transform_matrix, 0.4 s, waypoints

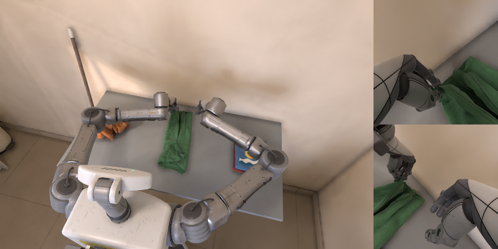R 704 -173 128, 2 10 -99, 94 34 5, 34, tips 14 25 134, 25 76 136, 7 76 135, -11 76 131. L 769 15 47, 0 0 -100, -100 9 0, 0, tips 19 -53 130, 26 -65 137, 6 -53 132, -11 -55 131. Base. Camera -125 -241 1104, 61 11 -79, 19 -98 1
right matrix: -0.344 0.939 0.021 0.704 0.935 0.340 0.101 -0.173 0.088 0.054 -0.995 0.128; gripper: 0.034; thumb: 0.014 0.025 0.134; index: 0.025 0.076 0.136; middle: 0.007 0.076 0.135; ring: -0.011 0.076 0.131
left matrix: -0.088 -0.996 0.000 0.769 -0.996 0.088 0.004 0.015 -0.004 0.000 -1.000 0.047; gripper: 0.000; thumb: 0.019 -0.053 0.130; index: 0.026 -0.065 0.137; middle: 0.006 -0.053 0.132; ring: -0.011 -0.055 0.131
base: 0.000 0.000 0.000

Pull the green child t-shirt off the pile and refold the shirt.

right matrix: -0.344 0.939 0.021 0.704 0.935 0.340 0.100 -0.173 0.087 0.054 -0.995 0.127; thumb: 0.015 0.026 0.134; ring: -0.011 0.075 0.131
left matrix: -0.313 -0.950 0.011 0.775 -0.950 0.313 0.000 0.028 -0.003 -0.010 -1.000 0.061; thumb: 0.021 -0.076 0.118; index: 0.021 -0.038 0.126; middle: 0.006 -0.050 0.131; ring: -0.011 -0.054 0.131
